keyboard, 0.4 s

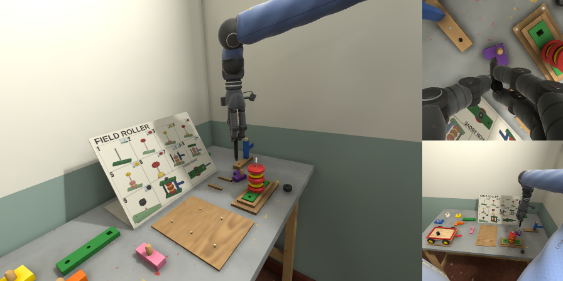R 77 238 734, 0 100 1, 19 1 -98, 0, tips 0 -12 176, 15 10 178, -15 11 178. Base. Camera 423, -2 32 95, 100 7 0

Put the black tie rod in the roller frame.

> a17 s91 q9 middle 0 -1 0
